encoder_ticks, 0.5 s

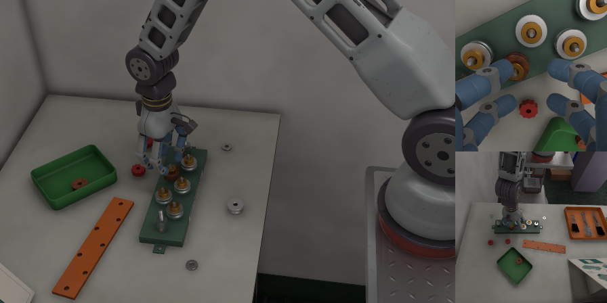R joints 21 46 106 1 29 -89, 738 -190 89, 0 1 -100, 39 92 1, 30, tips 19 -23 147, 18 23 147, -18 23 147, -18 -23 147. Torso joints 506. Base. Camera 441 735 972, 13 -73 -67, -99 -16 -2
2284,2570,3252,2062,2375,1034,30,19,-23,147,18,23,147,-18,23,147,-18,-23,147,506,0,0,2048

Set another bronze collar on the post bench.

2297,2593,3216,2061,2390,777,30,19,-23,147,18,23,147,-18,22,146,-18,-22,147,506,0,0,2048
